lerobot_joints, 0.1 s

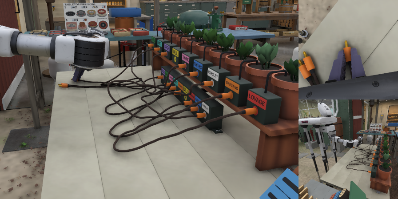R joints 21 83 -94 108 -73 70 -57, 545 342 16, -39 34 -85, 65 76 1, 12. Torso joints 586. Base. Camera 544 -944 388, 24 90 -36, 97 -26 0
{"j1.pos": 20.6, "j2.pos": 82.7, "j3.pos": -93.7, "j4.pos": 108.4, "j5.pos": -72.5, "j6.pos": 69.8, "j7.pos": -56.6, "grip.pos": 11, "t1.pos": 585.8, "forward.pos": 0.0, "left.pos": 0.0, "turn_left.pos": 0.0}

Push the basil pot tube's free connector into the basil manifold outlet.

{"j1.pos": 21.0, "j2.pos": 83.5, "j3.pos": -92.6, "j4.pos": 108.6, "j5.pos": -71.5, "j6.pos": 70.7, "j7.pos": -56.6, "grip.pos": 0, "t1.pos": 586.0, "forward.pos": 0.0, "left.pos": 0.0, "turn_left.pos": 0.0}
